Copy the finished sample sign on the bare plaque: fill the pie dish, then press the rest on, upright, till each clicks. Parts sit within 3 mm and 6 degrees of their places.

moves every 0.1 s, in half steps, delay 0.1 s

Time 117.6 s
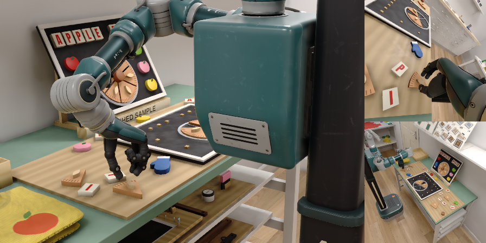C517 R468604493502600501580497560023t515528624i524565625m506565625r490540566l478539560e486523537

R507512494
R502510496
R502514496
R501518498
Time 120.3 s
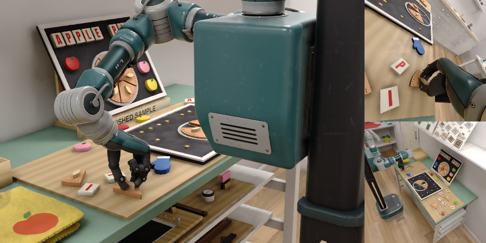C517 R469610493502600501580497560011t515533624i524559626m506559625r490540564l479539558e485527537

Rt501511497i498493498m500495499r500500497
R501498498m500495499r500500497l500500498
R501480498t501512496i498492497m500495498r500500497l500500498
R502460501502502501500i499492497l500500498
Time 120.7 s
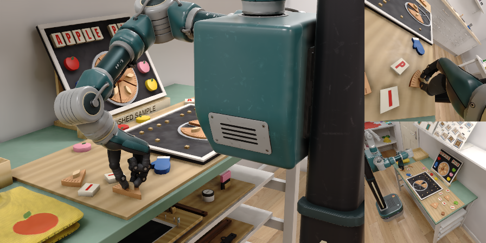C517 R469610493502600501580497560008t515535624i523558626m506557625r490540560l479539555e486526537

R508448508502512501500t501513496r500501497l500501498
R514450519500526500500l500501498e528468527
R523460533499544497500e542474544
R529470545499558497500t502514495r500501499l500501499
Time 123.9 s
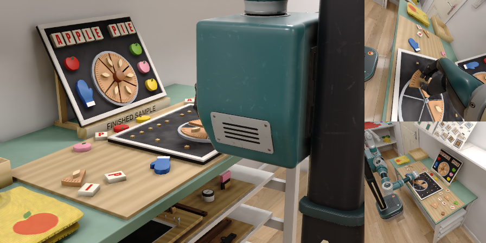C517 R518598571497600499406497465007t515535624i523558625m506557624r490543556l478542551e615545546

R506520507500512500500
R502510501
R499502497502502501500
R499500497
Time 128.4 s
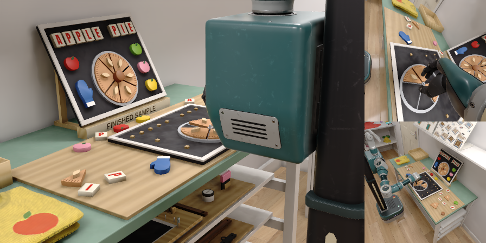C517 R526594581498600497404497473025t515527625i523566626m506566625r490540566l479539559e622546554

B501456500
R499498497 B501454500
B501452500
B501452500
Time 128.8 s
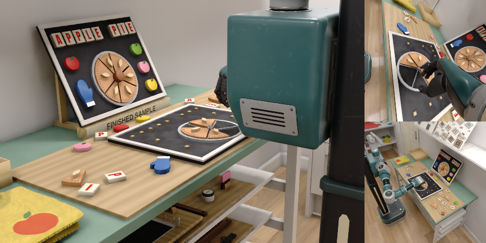C517 R536594597498600497404497473025t515527625i523566626m506566625r490540566l479539559e633546569

B502453500
B501456500
B501459500
B501464500
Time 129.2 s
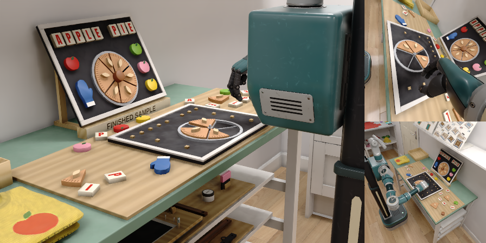C517 R547594613498600497404497473025t515527625i523566626m506566625r490540566l479539559e643546585

B501471500
B500478500
B500486500
hold
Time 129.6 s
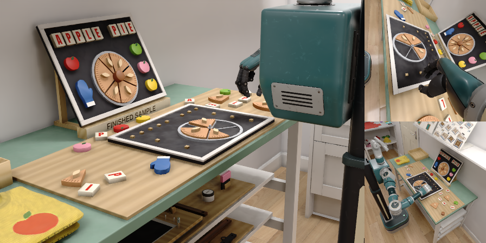C517 R552594621498600497404497473025t515527625i523566626m506566625r490540566l479539559e649546593

hold
hold
R504498506500486500500 B500499500
R511500520500468500500
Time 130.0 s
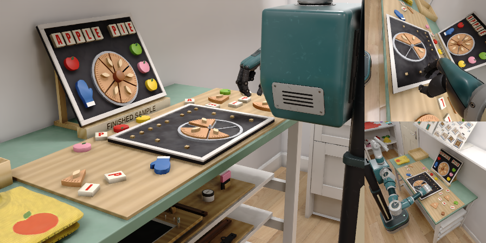C517 R552594621498600497405497470025t515527625i523566626m506566625r490540566l479539559e648545594

R516502530499452502500
R518502536499440502500
R518498536500434500500
R518498536500434500500
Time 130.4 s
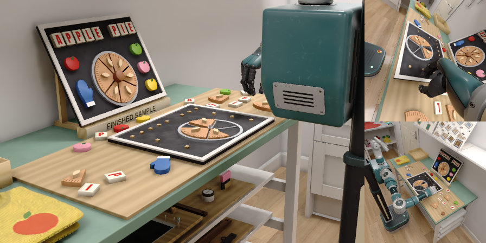C517 R556594629498600496424496436025t515527625i523566626m506566625r490540566l479539559e640541602

R519500536502434501500
R521500537502432501500
R519500536502432501500
R519500536500434500500
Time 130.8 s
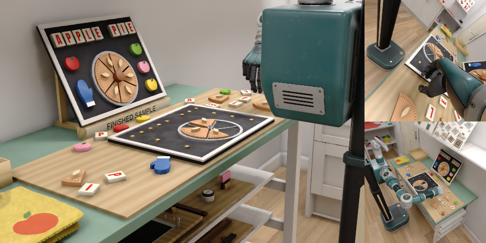C517 R560594637499600496462496408025t515527625i523566626m506566625r490540566l479539559e628535611

R519500536502434501500e434474529
R521502537502432501500
R521506537503432499500
R522514535503434499500
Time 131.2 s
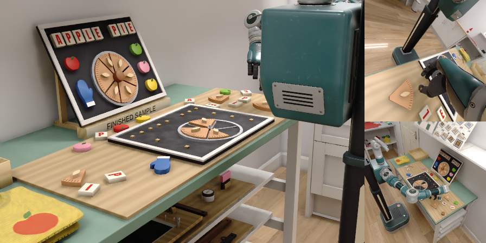C517 R564594644500600496503496400025t515527625i523566626m506566625r490540566l479539559e618532615

R520522534502434501500
R520530534502436501500
R515538526503452499500
R510540513503472499500
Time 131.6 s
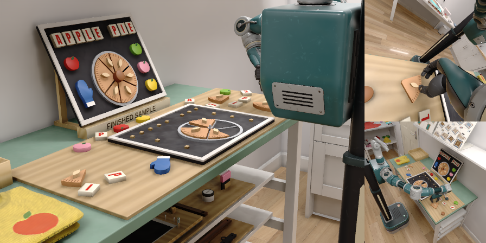C517 R568600652501600496549496413025t515527625i523566626m506566625r490540566l479539559e606531619

R506528502503486499500
R503512499
R501504498
hold
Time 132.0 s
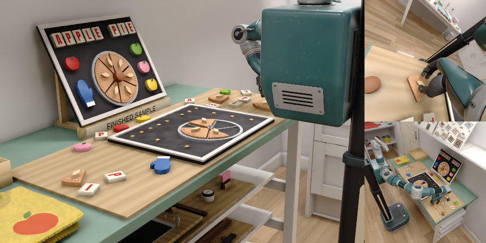C517 R568605653502600497554496416025t515527625i523566626m506566625r490540566l479539559e605532619

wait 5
R500496496
hold
R500496496
hold
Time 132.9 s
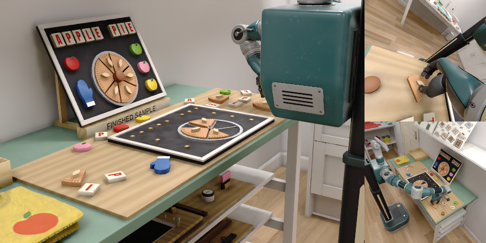C517 R568604653502600497554497416025t515527625i523566626m506566625r490540566l479539559e605532619

hold
R497502497
R493506497
R494508498
R499510497
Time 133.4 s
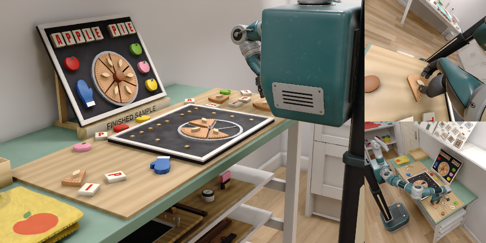C517 R567605653502600497554496416025t515527625i523566626m506566625r490540566l479539559e604532619

R502512496
R502516496
R501516498
R501514498
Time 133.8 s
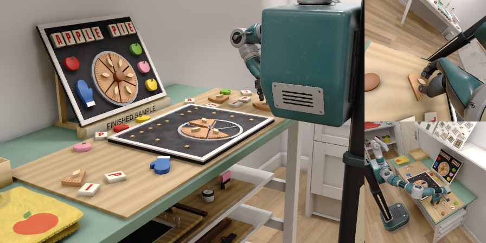C517 R567608653502600497554496416025t515527625i523566626m506566625r490540566l479539559e603533619

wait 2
R502504496
hold
Rt500503500i500497500m500497500
R502500496t500505500i500494500m500495500
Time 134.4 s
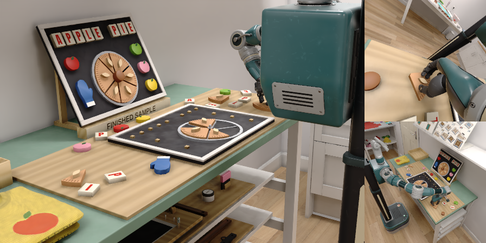C517 R567609653502600498554497416024t515527625i523566626m506566625r490540566l479539559e603534619

R502496496t500505500m500495500
Rt500506500i500494500m500495500
Rt500506500i500494500m500495500
Rt500505500i500494500m500495500
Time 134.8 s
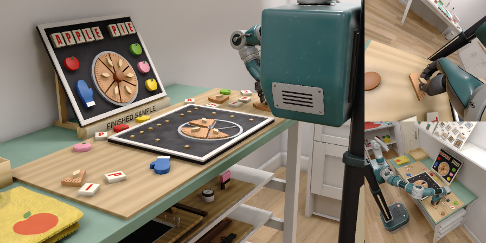C517 R567609653502600497554497416012t515533625i524559626m506560625r490540566l479539559e603534619

Rt500502499i500498499m500499499
Rt501509497i499496498m500497498r500500499
Rt501516494i498493497m500494497r500500497l501501498
Rt502520492i498490496m500491496
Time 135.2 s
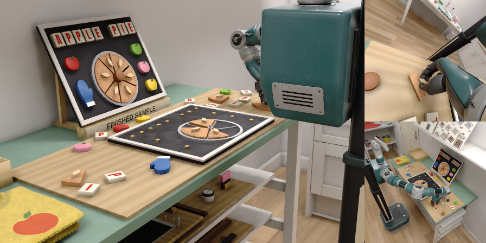C517 R567609653502600497554497416008t515535625i524557626m506559625r490540565l479539559e603533619

Rt502519493r500500497l501500497
Rt502518494m499491496r500500497l500500498
Rl500500498
R502496496r500500497l500500498
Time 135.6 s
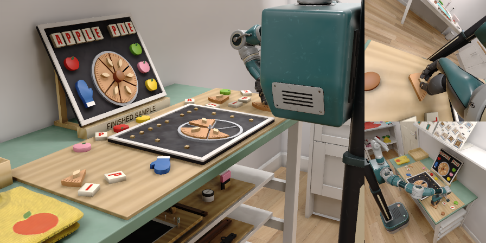C517 R567609653502600497554497416007t515536624i524557625m507558625r490540562l479539556e603533619

R502480496
R500460496r500501497l500501498
R494448484502490501500e510480498
R484448470500476500500r500501498l500501498
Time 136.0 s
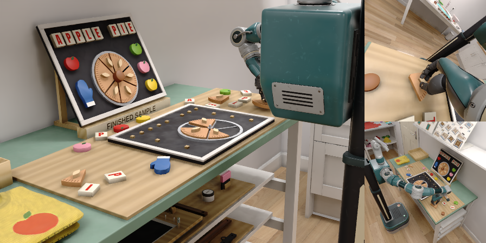C517 R567604653502600497554497416007t515536624i524557625m506558625r490541558l479540553e605531619

R473458450501456498500
R464472435501444498500
R461486427501438498500r499501499l500501499
R461494427500436500500
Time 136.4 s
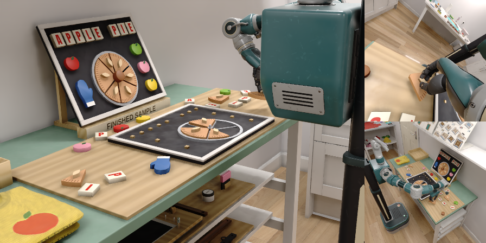C517 R562597642503600499578497438007t515536624i524557625m506558625r490541557l478541552e606528618

R461498427500436500500
R462498425498436499500e477486503
R462498425498436499500e468482504
R461498427498436499500
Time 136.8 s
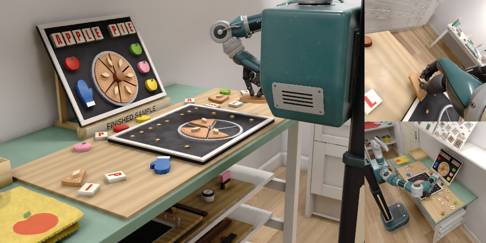C517 R554597628504600500598496479007t515536624i524557625m506558625r490542556l478542551e602526619

R461498427500436500500
R461498427500438500500
R461498427498438499500
R463498428498436499500
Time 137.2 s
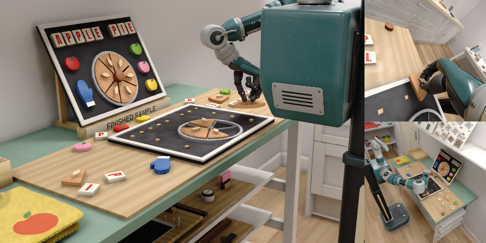C517 R547596615504600502598495519007t515536624i524557625m506558625r490542556l478542551e595524620

R463498428498436499500
R464498426498436499500e437482495
R461498427498436499500
R461498427500436500500
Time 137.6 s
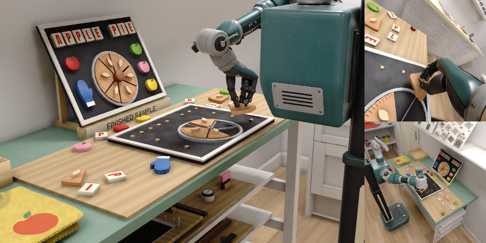C517 R538596599505600503575495566007t515536624i524557625m506558625r490542556l478542551e579520619

R461502427498438499500
R464506431498440499500e426480480
R474516448498456499500e438474478
R485524468500474500500e458488487
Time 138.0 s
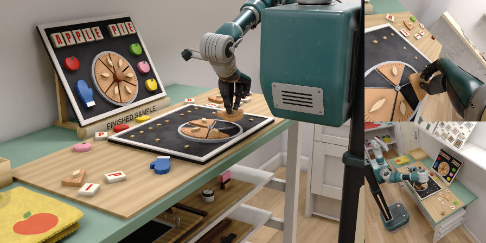C517 R530597585504600504540495591007t515536624i524557625m506558625r490542556l478542551e563516615

R494520484500488500500e480502496
R499510493
hold
hold
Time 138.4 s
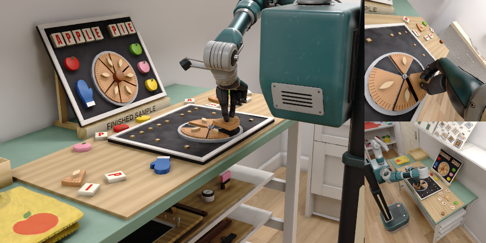C517 R529601582504600504533495594007t515536624i524557625m506558625r490542556l478542551e560517614

R499500497
hold
R501500498500498500500
hold
hold
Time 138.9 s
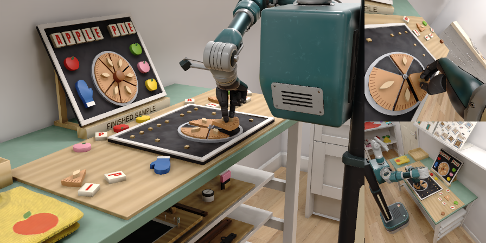C517 R529601582504600504532495595007t515536624i524557625m506558625r490542556l478542551e560517614

hold
R500504496496500494500
R502512496492500488500
R499514497493500486500t503518493r500501499
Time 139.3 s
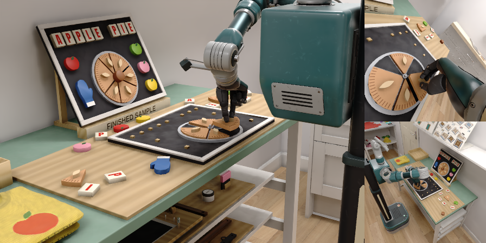C517 R529602582507600502532496595007t515536624i524557625m506558625r490542556l478542551e560517614

R499514497496500490500
R499510497
R499508497501500498500
R498504499
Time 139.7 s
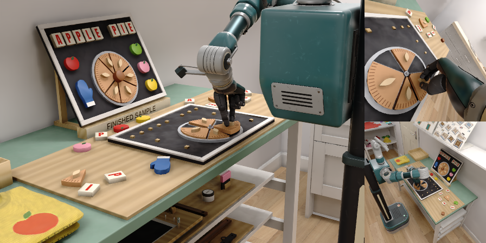C517 R529605582513599499532496595007t515536624i524557625m506558625r490543556l478542551e558519614

R496502498
R499504497503500508500
R504508495505500515500
R507508494505500515500
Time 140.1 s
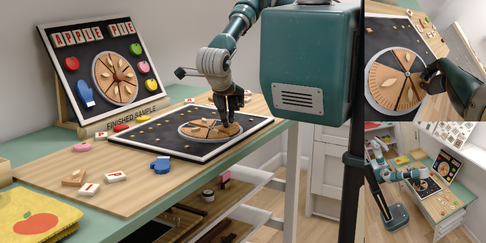C517 R528606582510600501532496595007t515536624i524557625m506558625r490543556l478542551e558520614

R506506496502500512500
R503504497
R503502499501500503500
hold
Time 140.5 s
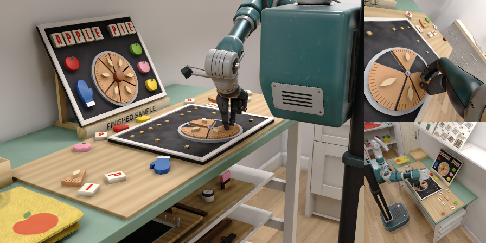C517 R529607582503600502532497595007t515536624i524557625m506558625r490543556l478542551e560521615

hold
R502500496t502514495i499493498m500494497
R502498496t501505499i499498499m500498499
Rt500499500i500501500m500501500
Rt500499500i500501500m500501500
Rt500498500i500502500m500502500
Rt500498500i500502500m500502500
Rt500495500i500506500m500505500r500499501l500499501
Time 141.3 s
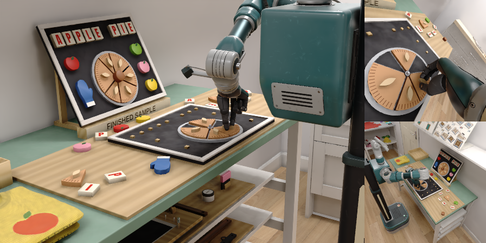C517 R529607582503600502532497595012t515533625i524559625m506560625r490543556l478542551e560521615

R499496497i500506500m500505500r500499502l500500503
R499478497r500498506l500499503
R496462494r500499504l501498506
R476464479500488500500
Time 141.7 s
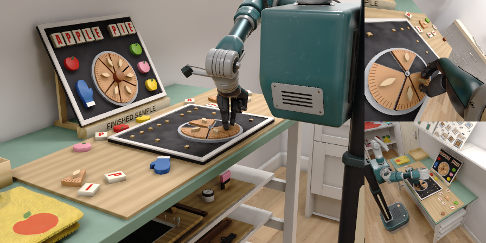C517 R529604582503600503532497595022t515528624i524565625m506565625r490541560l478541554e561518615

R450478459500474500500r500500502l500500503
R419490436500460500500l500500502e415484460
R398496418500450500500r500500502e396488443
R386498409500444500500r500500502l501500501e397490435
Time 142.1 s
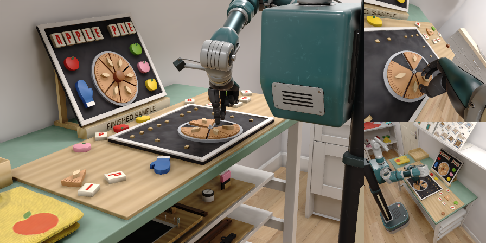C517 R517600572502600503512497599022t515528624i524565625m506566625r490541563l478539559e545515607

R386500409499442502500r500500502l501500501
R388500410499440502500r500500502
R387498412499440502500r500500502
R385498411498442504500
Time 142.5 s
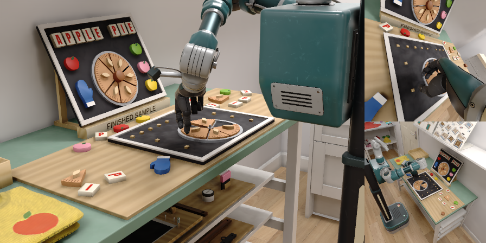C517 R493600554502600504470497595022t515528624i524565625m506566625r490541565l479539560e528515593

R384498410498442504500
R384500410498442504500
R384498410498442504500
R385498411498442504500e463536459
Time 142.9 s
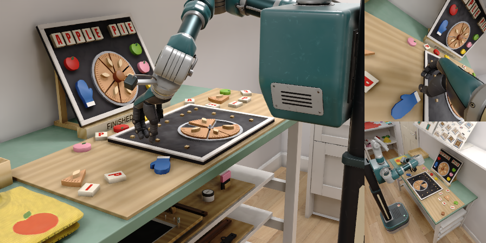C517 R469600535500600503435498576022t515528624i524565625m506566625r490541566l479539560e517516581

R385498413498442504500e468574474
R384500415498442504500e472604480
R390504421498444504500e473612471
R418514442500458504500
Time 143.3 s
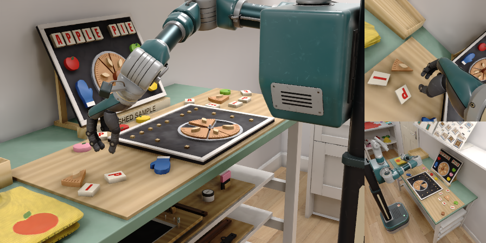C517 R446600516499600501410498543022t515528624i524566625m506566625r490541566l479539560e511533574

R453524467500476504500e491574479
R479520487500490504500e502560496
R492514499499496502500e503546499
R497504503e505526504
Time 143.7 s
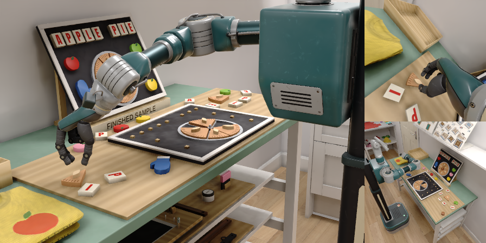C517 R437604509497600501404497528022t515528624i524566625m506566625r490541566l479539560e510545571

Re505522504
hold
Re504518502
hold
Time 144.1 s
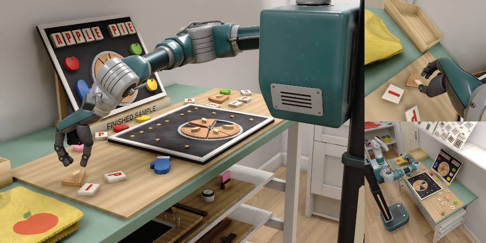C517 R436604509497600501404497527022t515528624i524566625m506566625r490541566l479539560e510548571

R503502499
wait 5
R502500501
hold
hold
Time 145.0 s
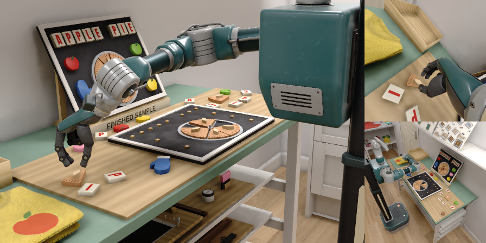C517 R436604509497600501404497527022t515528625i524566625m506566625r490541566l479539560e511549572

hold
R502506494
R504512491
R504514491e500518494
R502512496e502526494
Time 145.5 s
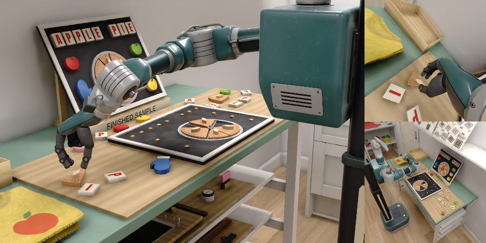C517 R437606508497600501404497527022t515528625i524566625m506566625r490541566l479539560e511551571

R500514500e505528498
R502516501e505528498
R503518499
R503516499
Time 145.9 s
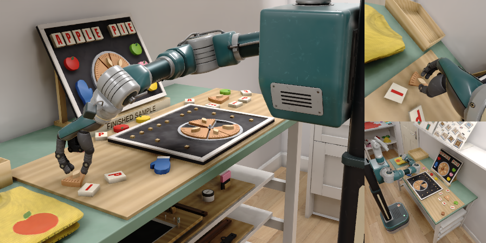C517 R437609508497600501404497527022t515528624i524566625m506566625r490541566l479539560e512556570

R501508498
Ri500501500
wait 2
R503500499t500505500i500497500m500495500
R503498499
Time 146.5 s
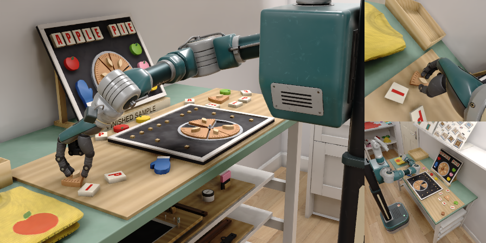C517 R436610508496600501404496527022t515528625i524565625m506565625r490541566l479539560e512556570

Rt500505500i500496500m500495500
Rt500505500i500496500m500501500
Rt500505500i500496501m500501500
Rt500500499i500496501
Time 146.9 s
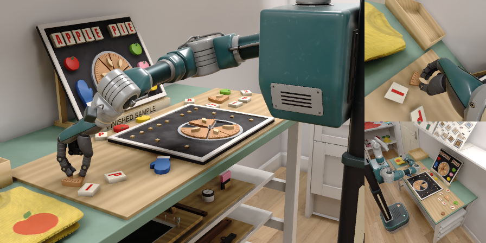C517 R437610508497600501404497527013t515533625i524561625m506562626r490541566l479539560e511556570

Rt500502499i500499499m500499499
R501502498t501509497i499497498m500495498r500500499l500500499
Rt501517495i498494497m499492497r500500497l500500497
Rt502519493i498491497m499492497l501500497
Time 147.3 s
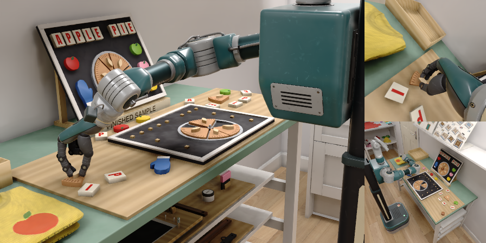C517 R437610508497600501404497527009t515536624i524560625m506560624r490541565l479539559e511556570

Rr500500497
Rr500500497l501501498
R500496500l501500498
R501480498r500500497l500500498
